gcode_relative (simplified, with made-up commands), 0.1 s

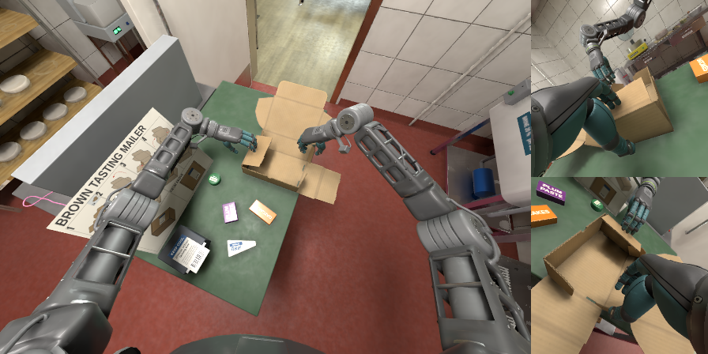R 607 -141 975, 3 -16 -99, 28 95 -14, 34, tips 15 22 124, 21 71 125, 4 71 125, -13 72 122. L 613 125 941, -1 -45 -89, 6 89 -45, 75, tips 15 -2 124, 21 -92 125, 4 -92 125, -13 -93 122. Base. Head 5 66. Camera 219 5 1567, 41 3 -91, 8 -100 0

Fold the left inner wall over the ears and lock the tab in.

T1 G91 G1 X0.4 Y-0.2 Z-0.3 A0.0 B0.0 C0.0 S33.9
T2 G91 G1 X0.0 Y0.0 Z0.0 A0.0 B0.0 C0.0 S73.8
